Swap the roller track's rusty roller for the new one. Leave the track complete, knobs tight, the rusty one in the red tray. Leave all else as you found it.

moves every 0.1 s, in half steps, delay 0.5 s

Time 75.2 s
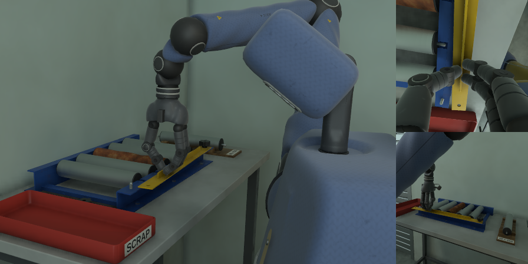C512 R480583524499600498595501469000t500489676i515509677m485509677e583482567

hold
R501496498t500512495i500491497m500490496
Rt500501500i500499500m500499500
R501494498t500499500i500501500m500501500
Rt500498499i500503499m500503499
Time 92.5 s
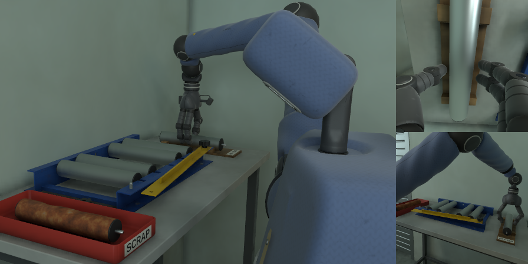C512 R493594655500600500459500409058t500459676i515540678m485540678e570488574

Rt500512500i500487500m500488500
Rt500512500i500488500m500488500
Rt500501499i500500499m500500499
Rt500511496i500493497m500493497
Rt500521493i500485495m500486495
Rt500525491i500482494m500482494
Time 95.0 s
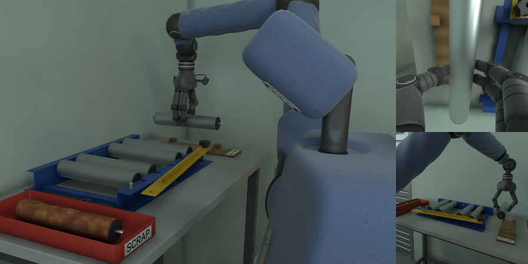C512 R487573643502600500459501409042t500467676i515531678m485531678e567476564

R458494401495500497500
R458494401497500497500e473490492
R458494401497500495500e469490491
R458494399e467492494
R458496401495500497500e467494494
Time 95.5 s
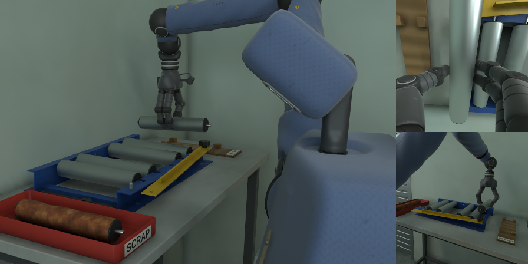C512 R476572618506600499459501409042t500467676i515531678m485531678e567472560

R459494403495500497500
R459496405495500497500
R465506418
R474516438498500499500
R487528464
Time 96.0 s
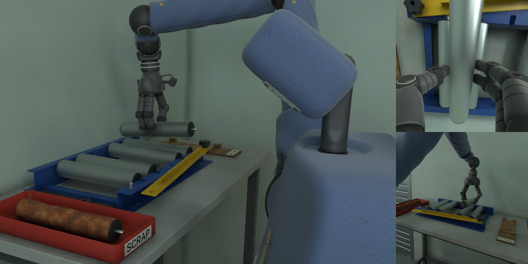C512 R464571591510599497459501409042t500467676i515531678m485531678e561469557

R494536485
R501536496
R501528498
R501518496
R501508496
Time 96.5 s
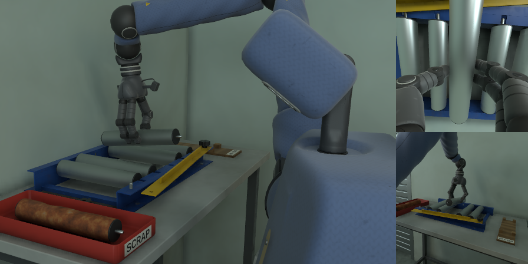C512 R455573571512599496460501408042t500467676i515531678m485531678e553467555

R501500498
hold
hold
hold
R500494498
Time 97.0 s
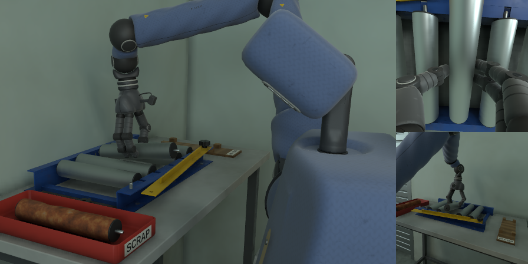C512 R454584568513599495460501409042t500467676i515531678m485531678e551472560

R498496499
R494498501500500502500
R490498502
R490498502
R488496503502500500500
R488494503
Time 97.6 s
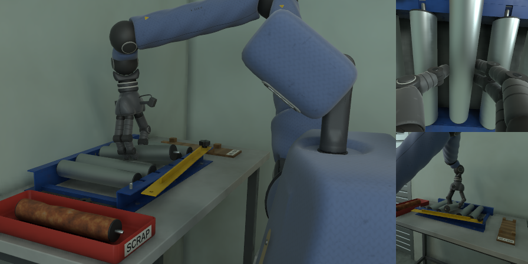C512 R454584568513599495460500409042t500467676i515531678m485531678e551472561

R488494503
R488496503
R488496503500500502500
R492498502501500504500
R496498501501500506500
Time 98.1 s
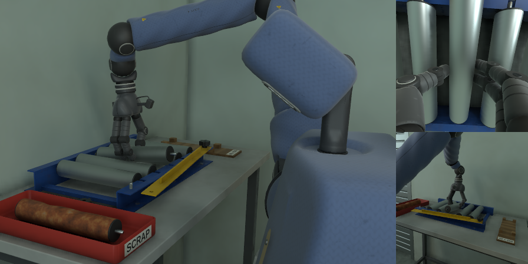C512 R451586569512599495460501409042t500467676i515531678m485531678e549473561

R500502498504500507500
R501504498504500509500
R501506498504500509500
R503504495504500509500
R505504495504500509500
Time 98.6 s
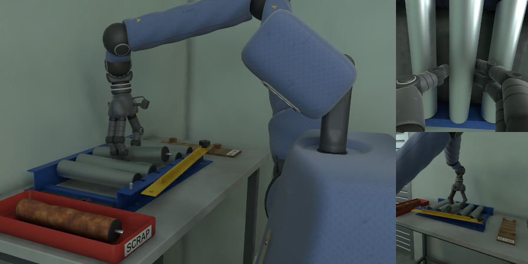C512 R447586570511599496459501409042t500467676i515531678m485531678e546473561

R505502495504500509500
R505502495m500479493
R503498497501500504500
hold
hold
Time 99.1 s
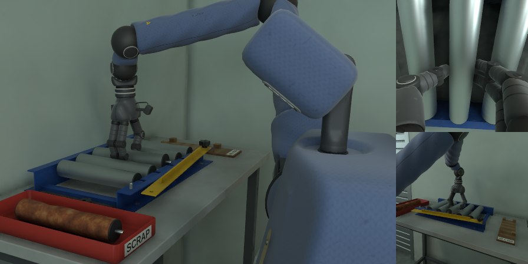C512 R448589570504600499459501409042t500467676i515531678m485531678e553477565

hold
R501496496t500516495i500488497m500487496
Rt500503500i500498500m500498500
Rt500499500i500501500m500501500
R501494498t500498500i500503500m500503500
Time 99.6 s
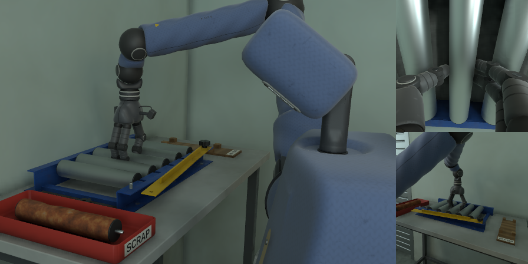C512 R448591570499600501459500409042t500467676i515531678m485531678e557480568

R501490498t500498500i500504500m500504500
R501482498t500498500i500504500m500504500
R503466495502498500500
R506450492502494500500i500502500m500503500
R511436485500486500500i500502500m500502500
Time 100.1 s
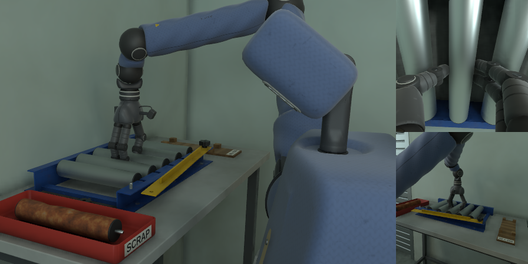C512 R448591570499600501459500409044t500465677i515532678m485532678e557480568

R517434477500478500500t500499500
R529446460500460498500
R541466442500442498500
R550484429500428498500
R556492422500420498500
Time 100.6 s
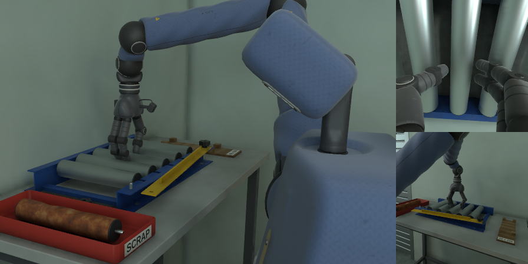C512 R448584569499600501461501408051t500462676i515536678m485536678e559476565

R556496420500418498500e545512507
R555498418500416498500e544524520
R556500420498416499500
R557498417497416497500
R556496420499420496500
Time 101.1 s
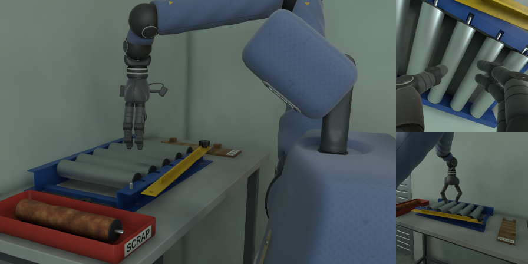C512 R457573557499600501504501400053t500461676i515537678m485537678e569470557

R553498425500424498500
R539498443498442499500
R526500463496462499500
R512498481498482499500
R504498493
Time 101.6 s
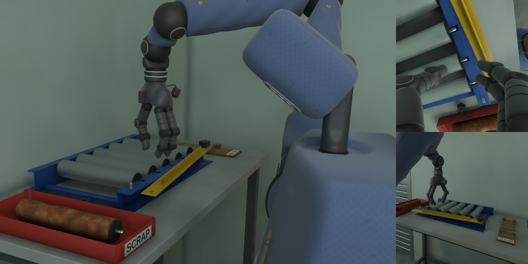C512 R470573538499600501567502426054t500461676i515537678m485537678e581471557

hold
hold
R501502498t500508500i500492500m500491500
R501506498t500512500i500488500m500488500
R499514496t500512500i500488500m500488500
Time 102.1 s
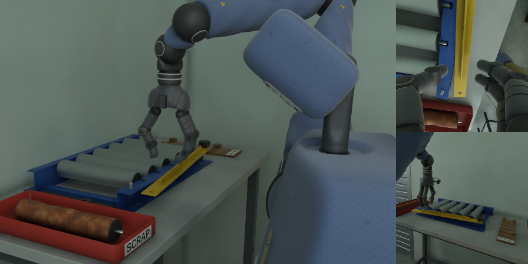C512 R481573524499600501596501471054t500461676i515537678m485537678e588471554

R499522496t500512500i500488500m500488500
R501526498t500503499i500497499m500497499
R501526498t500511496i500491497m500491497
R501522498t500501500i500499500m500498500
R499518496t500509497i500493498m500492498
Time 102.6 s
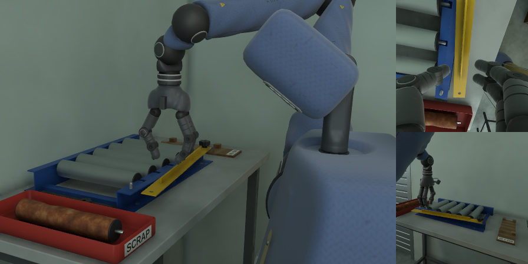C512 R481574524500600500596500471040t500468677i515531678m485531678e588471555

R501516496t500515494i500488496m500487496
R501514498t500499501i500501501m500500501
R501508498t500503500i500497500m500497500
R501504498t500490505i500506503m500508503
hold
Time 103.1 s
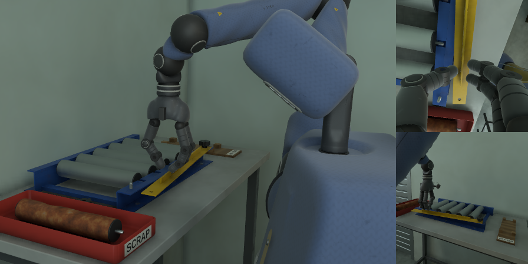C512 R480581524500600500596500471015t500481674i515519677m485518677e585473558

Rm500505502
hold
hold
Rt500505500i500496500m500495500
hold
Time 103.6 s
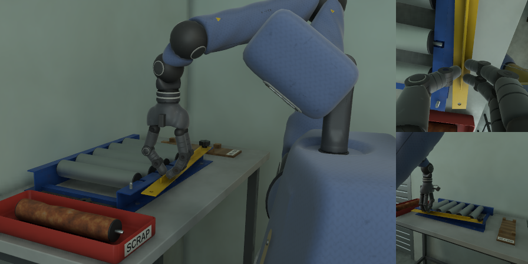C512 R480585523500600500596500471005t500486674i515514676m485514676e583475560

Rt500505500i500496500m500494500
Rt500505500i500496500m500494500
Rt500505500i500496500m500494500
Rt500505500i500496500m500499499
Rt500501500i500499500m500498499
Rt500509495i500493497m500490496
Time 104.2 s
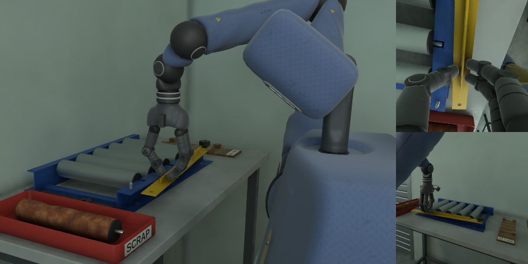C512 R480585523500600500596500471009t500484677i515515678m485515678e583475560

Rt500518490i500486494m500483493
Rt500524486i500481491m500478490
hold
R500494498498500500500
R500490500
R494484501496504501500
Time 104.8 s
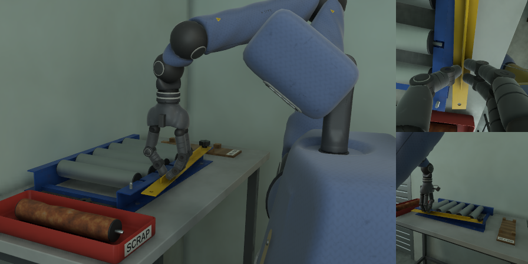C512 R480585523500600500596500471000t500489677i515512678m485511678e583475560

R484478504495506503500
R473478509497508503500
R468480512498512500500
R469486510498512500500
R475494506500510502500
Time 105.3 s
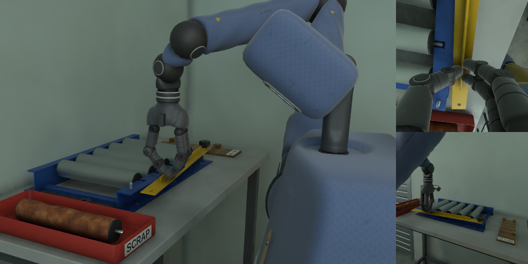C512 R480585524500600499596500471000t500490676i515510677m485510678e584475560

R483500504502508501500
R490502501
R496506499504502499500e485506508
R499510496506500499500e481510515
R501510496e482516519
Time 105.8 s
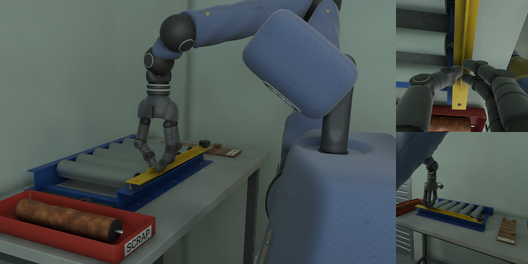C512 R472581527499600496593500462000t500490676i515510677m485510678e580475561

R501506496504500499500e487518522
R501502498e490518519
hold
hold
Rt500518491i500486494m500485493
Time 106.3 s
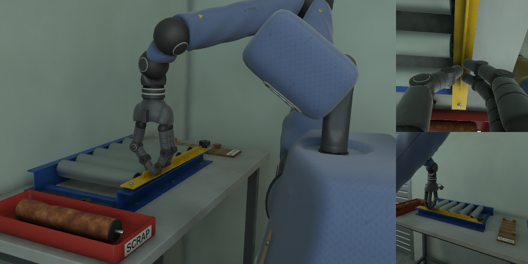C512 R470584527500600499592500460000t500490676i515510677m485510678e575475562

Rt500506497i500495498m500495498
Rt500499500i500501500m500501500
R501496498t500498500i500502500m500502500
R501492498t500498500i500503500m500503500
R501484498t500497500i500504500m500504500
R499468494t500488500i500512500m500512500
R491454490t500480500i500519500m500519500
R474452480t500482500i500517500m500518500
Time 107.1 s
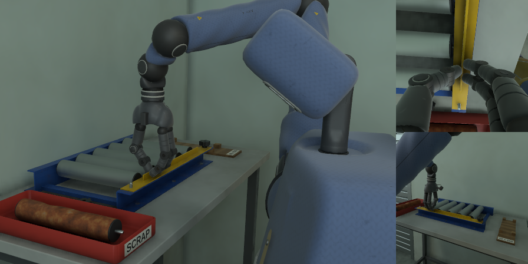C512 R470585527500600500592500460000t500488676i515511678m485511678e573477564

R457458468t500489500i500511500
R439474456
R427488448t500498500
R421496442
R421498442e412486479
